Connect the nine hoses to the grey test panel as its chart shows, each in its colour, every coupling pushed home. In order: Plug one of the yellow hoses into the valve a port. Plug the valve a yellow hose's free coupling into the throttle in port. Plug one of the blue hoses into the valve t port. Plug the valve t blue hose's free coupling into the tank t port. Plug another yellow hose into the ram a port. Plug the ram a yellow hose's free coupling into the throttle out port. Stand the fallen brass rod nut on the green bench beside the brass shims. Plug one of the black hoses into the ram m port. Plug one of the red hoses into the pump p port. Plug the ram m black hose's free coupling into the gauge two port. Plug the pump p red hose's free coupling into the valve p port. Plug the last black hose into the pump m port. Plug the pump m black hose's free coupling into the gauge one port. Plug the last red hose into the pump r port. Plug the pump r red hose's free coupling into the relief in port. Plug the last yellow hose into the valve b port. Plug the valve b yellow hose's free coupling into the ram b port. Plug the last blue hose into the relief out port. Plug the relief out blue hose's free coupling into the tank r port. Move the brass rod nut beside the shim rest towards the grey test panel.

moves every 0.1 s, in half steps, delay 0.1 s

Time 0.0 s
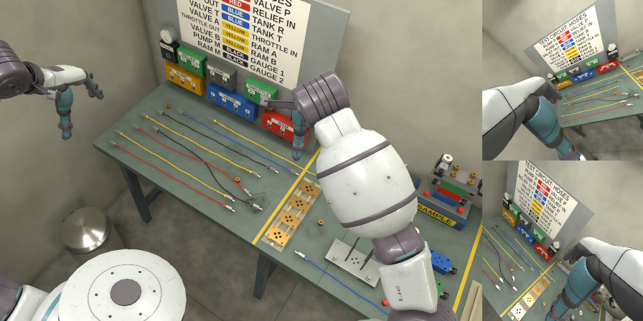C554 R541674401500600499528501596119t521486652i530630654m506630655e581673286 L404671413500600500472500404119t521514652i530370654m506370654e312669331

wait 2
R500502500 L500502500
Re502496498 Le498494498
Re504492497 Le496490499
Re505488495 Le494488499
Re505488495 Le492488499
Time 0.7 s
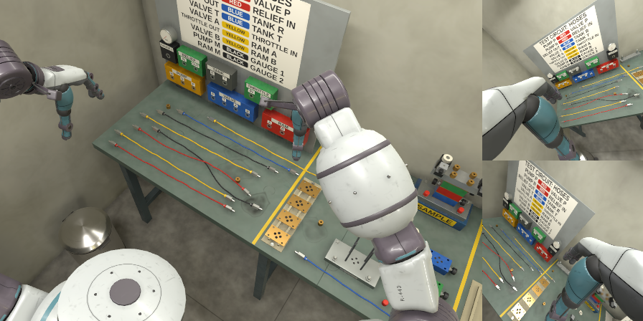C554 R541674402500600499528501596119t521486652i530630654m506630655e581672285 L404671413500600500472500404119t521514652i530370654m506370654e311668331

R500502502e505486495 Le492486499
Re505484493 L500502502e492484499
Re507482493 Le491482497
Re507480493 Le489480498
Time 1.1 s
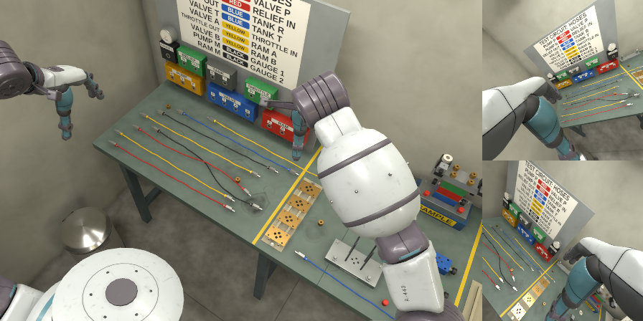C554 R541675402500600499528501596119t521486652i530630654m506630655e582669284 L404671413500600500472500404119t521514652i530370654m506370654e309665331

Re509478492 Le489478498
Re509478491 Le488476498
Re509476491 L500502500e488476498
Re509476491 Le488474498
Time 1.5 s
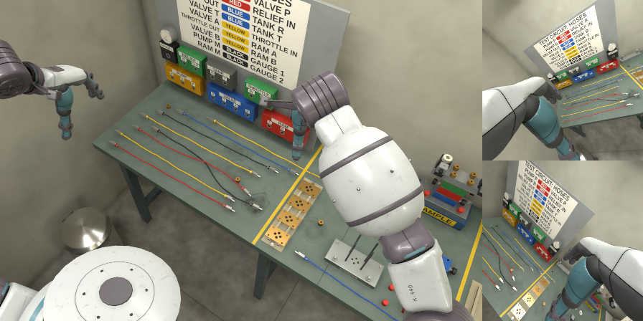C554 R541674402500600499528501596119t521486652i530630654m506630655e584665282 L404671413500600500472500404119t521514652i530370654m506370654e307661330

Re509474492 Le488474498
Re509472491 Le488472498
Re509472491 Le488472498
R502502502e509472492 Le489472498
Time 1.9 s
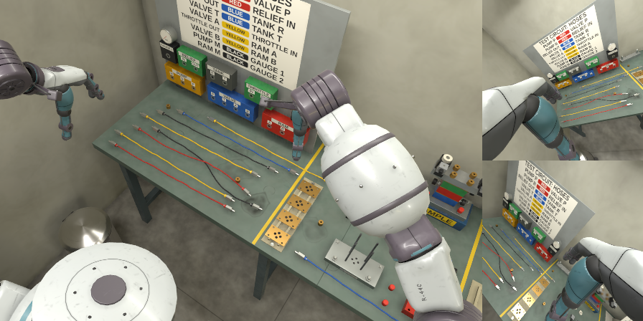C554 R541674402500600499528501596119t521486652i530630654m506630655e585659281 L404671414500600500472500404119t521514652i530370654m506370654e305655330

Re507474493 Le490472500
Re507472493 Le490474500
Re507472493 Le490472500
Re507472493 Le490470500
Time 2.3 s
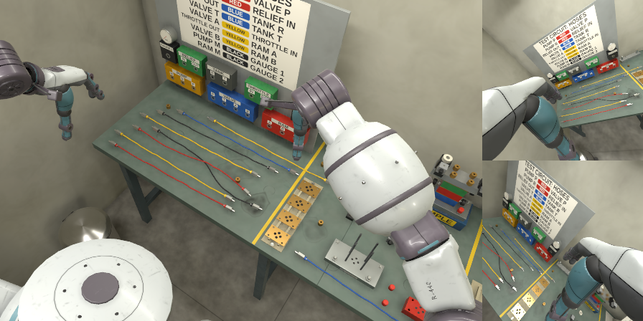C554 R542675402500600499528501596119t521486652i530630654m506630655e587653279 L404671414500600500472500404119t521514652i530370654m506370654e302649329

Re507470493 Le490470500
Re507470493 Le490470500
Re505470493 Le491468497
Re505470495 Le492468499
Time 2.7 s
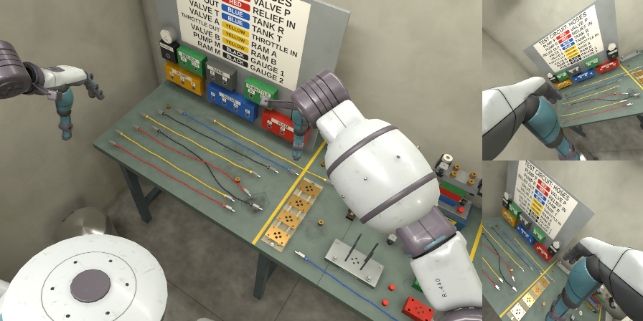C554 R541675402500600499528501596119t521486652i530630654m506630655e588646278 L404671414500600500472500404119t521514652i530370654m506370654e300642329

Re505468495 Le492466499
Re503464493 Le493464497
Re503466493 Le493464497
Re503466495 L500500498e494464499
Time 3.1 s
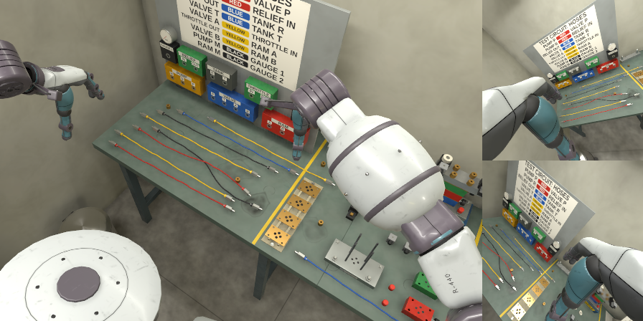C554 R541675402500600499528501596119t521486652i530630654m506630655e589639276 L404671414500600500472500404119t521514652i530370654m506370654e299635329

Re503464495 Le494462499
Re501464496 Le495462497
R500498500e499468496 L500500500e497466496
Re499474496 Le498472498
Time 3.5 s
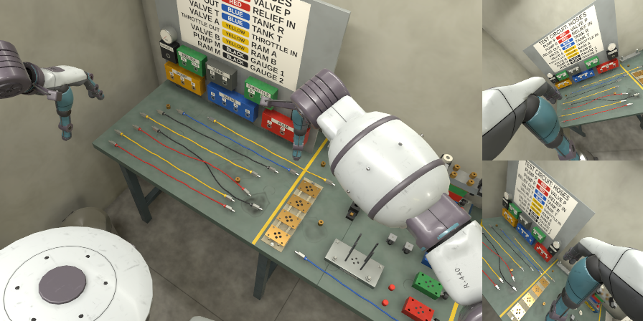C554 R541675402500600499528501596119t521486652i530630654m506630655e590632275 L404671414500600500472500404119t521514652i530370654m506370654e298627328

Re499478496 Le498476498
Re499480496 Le499478496
R500498500e499482496 L500496498e499480496
R500496500e499486496 Le500486498
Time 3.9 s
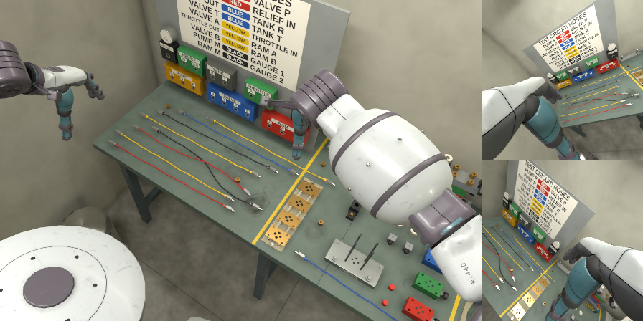C554 R541675402500600499528501596119t521486652i530630654m506630655e590626275 L404671414500600500472500404119t521514652i530370654m506370654e298621328

Re499488496
hold
hold
hold
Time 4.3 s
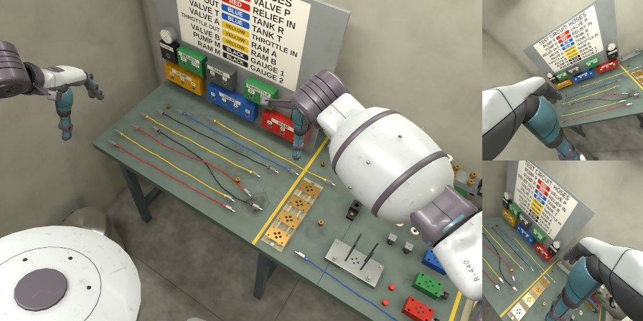C554 R541674402500600499528501596119t521486652i530630654m506630655e589624274 L404671414500600500472500404119t521514652i530370654m506370654e298618328

hold
hold
Ri499500500m500494500
Ri496500500m500465495
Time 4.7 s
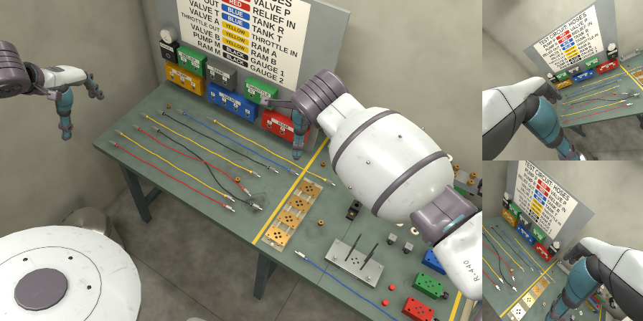C554 R541675402500600499528501596119t521486652i530630654m506630655e589624274 L404671413500600500472500404119t521514652i530370654m506370654e297618328

Ri494500499m501435470
Ri493500499m502438449
Rm503464448
Rm502488469
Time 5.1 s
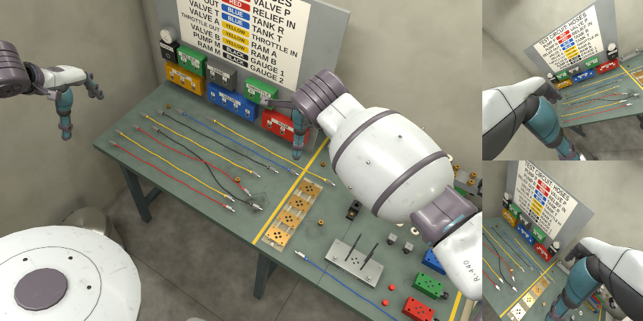C554 R541674402500600499528501596088t521486652i523629653m507560614e589624274 L404671414500600500472500404119t521514652i530370654m506370654e297618328

hold
Rm500499496
hold
hold
Li498500500m500515500
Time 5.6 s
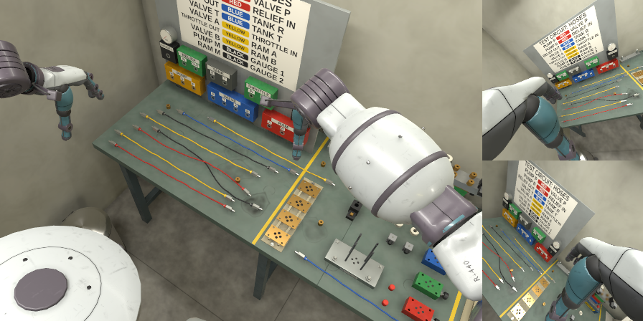C554 R541674402500600499528501596085t521486652i522630653m508554593e589624274 L404671413500600500472500404119t521514652i530370654m506370654e297618328

Li495500500m500548488
Li493500499m502568459
Li494500499m503555442
Lm503526454
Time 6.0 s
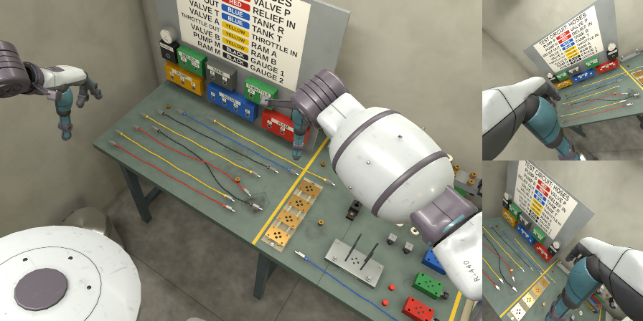C554 R541674402500600499528501596085t521486652i522630653m508554593e589624274 L404671413500600500472500404092t521514652i524371653m506432627e297618328

hold
Lm500501494
hold
hold
B502502498
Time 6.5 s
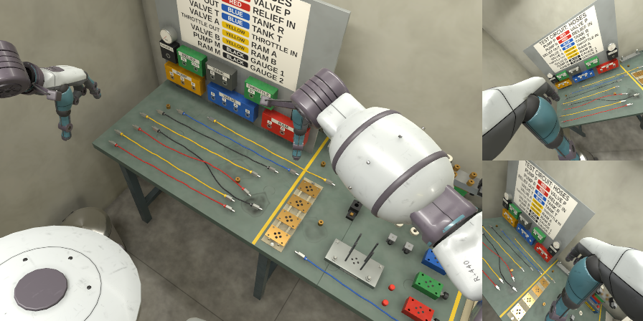C554 R541674402500600499528501596085t521486652i522630653m508554593e589624274 L404671413500600500472500404085t521514652i522371653m509446593e297618328

B507506494
R500500502 B513512489
B519518483
B525523478
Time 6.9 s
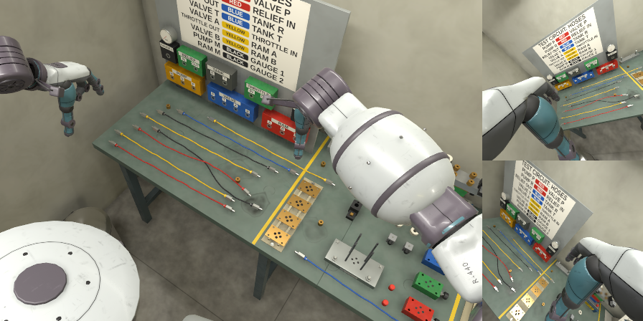C554 R543674402499600500531500595085t521486652i522629653m508554593e588624275 L406670417500600501469501405085t521514652i522371653m508446593e297618333

B530528474
B534531472
B536533469
B538534467
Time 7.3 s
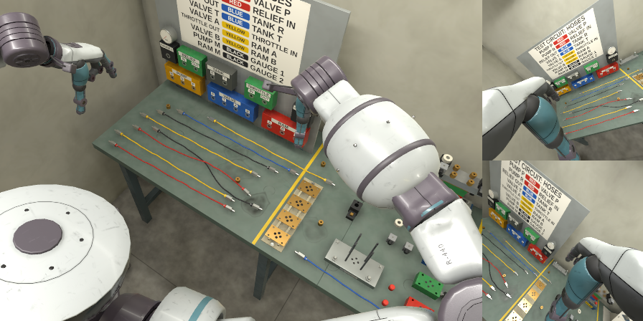C554 R545674411500600500538501593085t521486652i522629653m508554593e581624279 L410671437500600500462500407085t521514652i522371653m508446593e295618358

B539535466
B539535467
B537533468
B534531471
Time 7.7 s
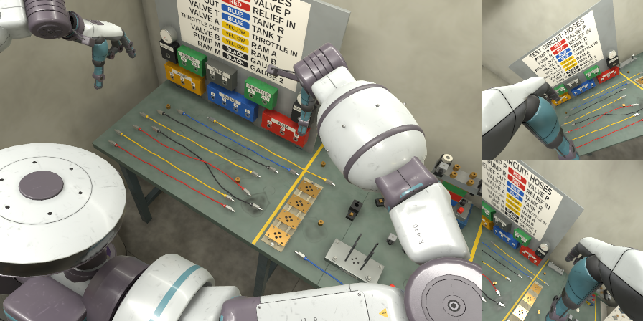C554 R550674420499600500547501588085t521486652i522629653m508554593e572624284 L418671459500600500453500412085t521514652i522371653m508446593e296618392

B531528474
B526524477
B521519481
B515514487
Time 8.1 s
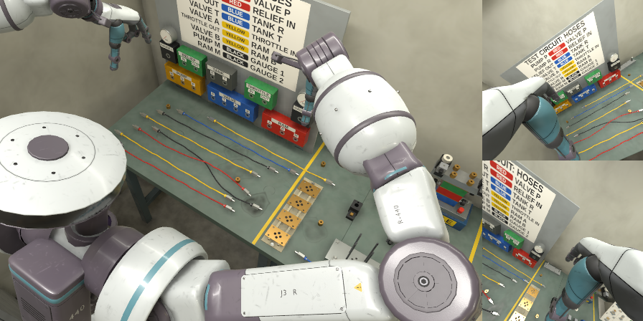C554 R554674427499600499554501584085t521486652i522629653m508554593e566624290 L425671476500600500446500416085t521514652i522371653m508446593e299618420

B509508492
hold
hold
hold
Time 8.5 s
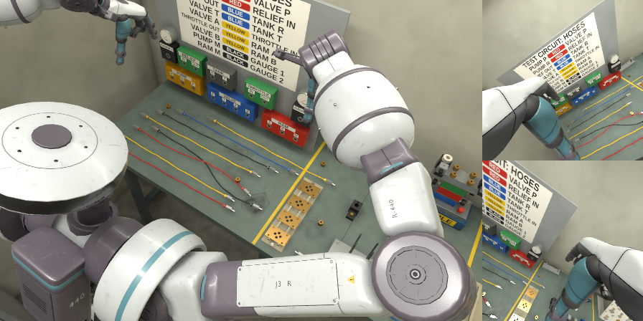C554 R555674428499600499555501583085t521486652i522629653m508554593e564624292 L428671480500600500445500417085t521514652i522371653m508446593e301618429

hold
hold
hold
hold
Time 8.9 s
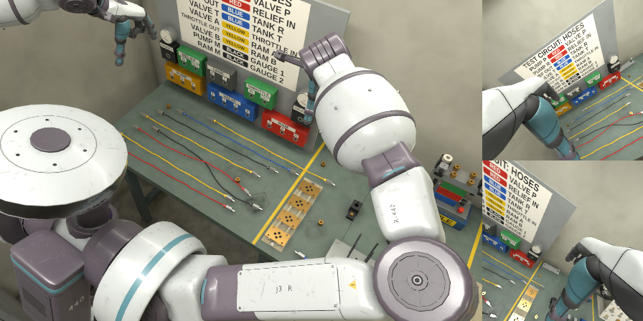C554 R555674427499600500555501583085t521486652i522629653m508554593e564624291 L428671479500600500445500417085t521514652i522371653m508446593e301618428

hold
hold
hold
hold
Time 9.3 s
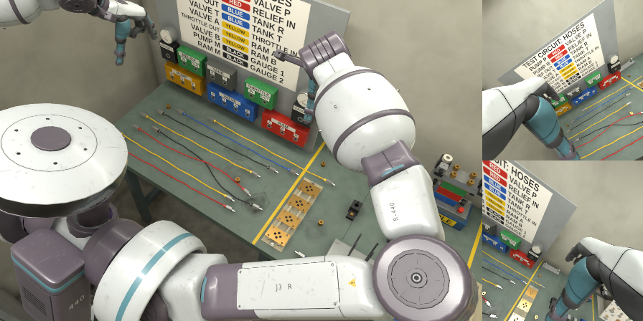C554 R555674427499600500555501583085t521486652i522629653m508554593e564624292 L428671479500600500445500417085t521514652i522371653m508446593e301618429

hold
hold
hold
hold
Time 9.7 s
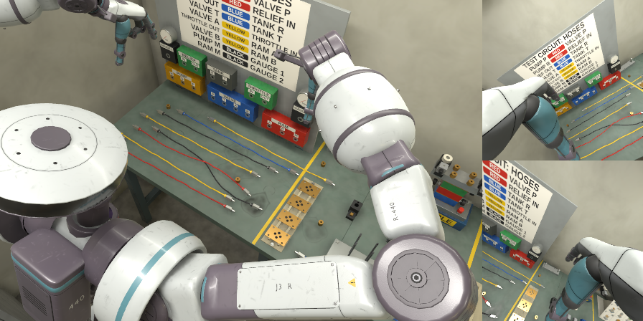C554 R555674428499600499555501583085t521486652i522629653m508554593e564624292 L428671479500600500445500417085t521514652i522371653m508446593e301618429

hold
hold
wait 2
R504500497
R509500492502502500500
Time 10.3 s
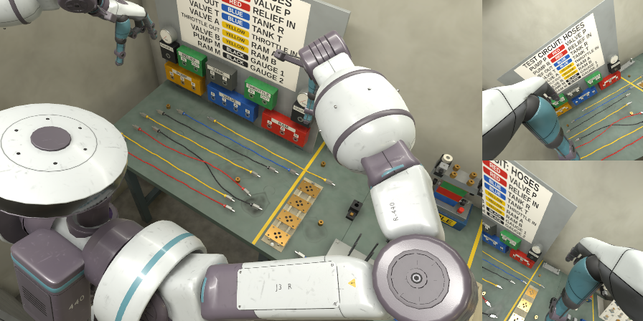C554 R555674427499600499555501583085t521486652i522629653m508554593e564624292 L428671479500600500445500417085t521514652i522371653m508446593e301618429

R514500488
R520500485504504499500
R525500480504506497500e500510474
R530502475506506497500e499512468
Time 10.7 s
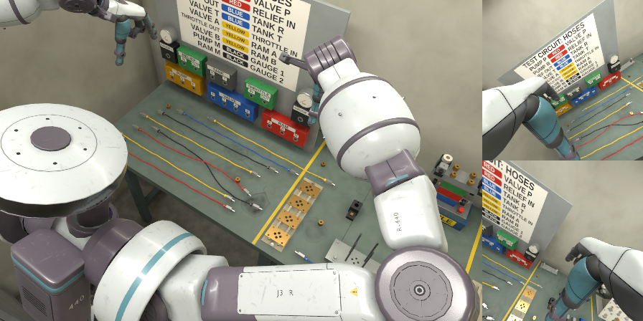C554 R559674425500600502557499582085t521486652i522629653m508554593e565626289 L428671479500600500445500417085t521514652i522371653m508446593e301618429

R536502470506508499500e500518462
R539504467506508499500e501522457
R541508463508508499500e503530455
R542508461510510496500e502534451
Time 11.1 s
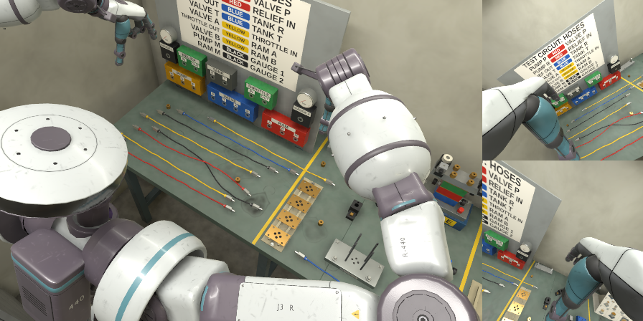C554 R567675419501600506562494579085t521486652i522629653m508554593e565630281 L428671479500600500445500417085t521514652i522371653m508446593e301619429

R544512458510510498500e504540449
R544514458510510498500e504546447
R542516459510508498500e502548447
R538524457510508500500e504558449
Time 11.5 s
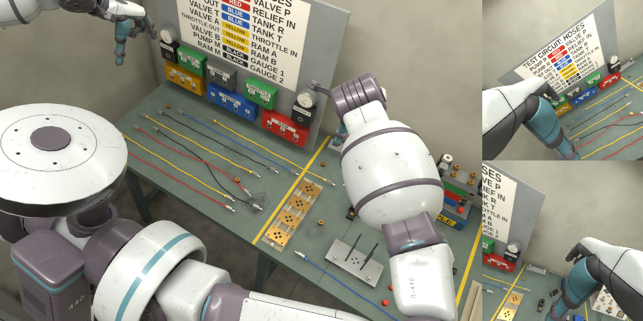C554 R576678410503599514567488573085t521486652i522629653m508554593e566639269 L428671479500600500445500417085t521514652i522371653m508446593e300618428

R536524460512508500500e504564449
R533530464514508500500e503568453
R527536469514508502500e504576459
R520536474514506502500e504582463
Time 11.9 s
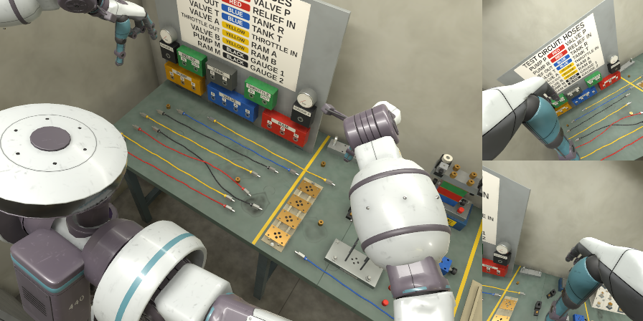C554 R584683403504597524571481568085t521486652i522629653m508554593e567653258 L428671479500600500445500417085t521514652i522371653m508446593e300618429

R515540481514504502500e505586471
R511544490512502500500e507584479
R504548497512502500500e506582487
R501550504510502500500e509586492
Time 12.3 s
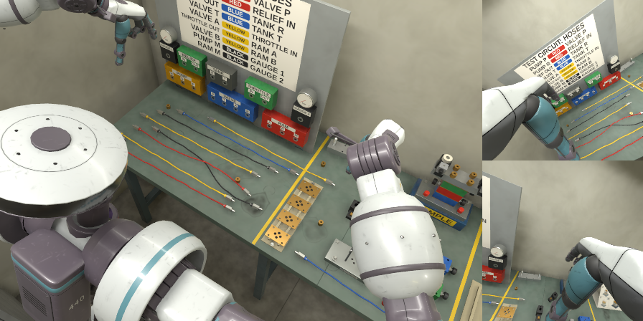C554 R587692400503594533573475563085t521486652i522629653m508554593e568671252 L428671479500600500445500417085t521514652i522371653m508446593e300619429

R495550509508500499500e508580501
R496554513506502499500e507568505 Le502498500
R494556515504502497500e508562509
R491560520501500494500e509560519 Le500500500
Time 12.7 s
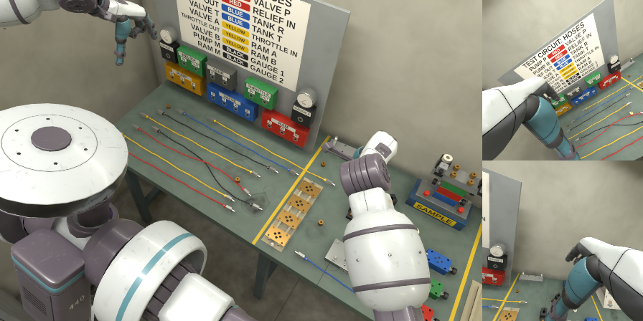C554 R586702401504592539574471561085t521486652i522629653m508554593e569687251 L428671479500600500445500417085t521514652i522371653m508446593e301618429

R489564522497500494500e510550525
R490550524499500492500e508540525
R484560525497500492500e511544529
R480552528497498492500e511540531
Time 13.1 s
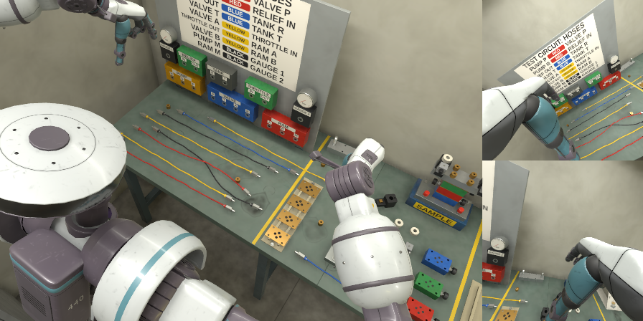C554 R584715406508592538572468562085t521486652i522629653m508554593e571699256 L428671479500600500445500417085t521514652i522371653m508446593e301618428

R476542530499496492500e511534531
R473538533498496490500e512530535
R469536533498496490500e512528537
R469528535500494490500e510522539
